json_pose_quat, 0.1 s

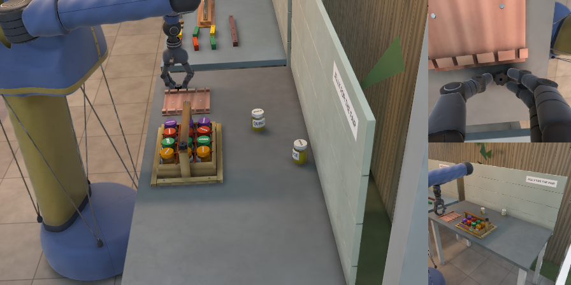R 427 239 25, 0 0 -100, -100 -9 0, 29, tips 0 -26 177, 15 25 178, -15 26 178. Base. Camera 1214 -1734 1185, -25 78 -58, 96 27 -6
{"arm": {"position": [0.427, 0.239, 0.025], "rotation": [0.001, 0.740, -0.673, -0.001], "gripper": 0.029, "thumb": [0.000, -0.026, 0.177], "index": [0.015, 0.025, 0.178], "middle": [-0.015, 0.026, 0.178]}, "base": [0.000, 0.000, 0.000]}

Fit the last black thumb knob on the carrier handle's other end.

{"arm": {"position": [0.428, 0.239, 0.021], "rotation": [0.000, 0.740, -0.673, 0.000], "gripper": 0.026, "thumb": [0.000, -0.024, 0.177], "index": [0.015, 0.024, 0.178], "middle": [-0.015, 0.025, 0.178]}}
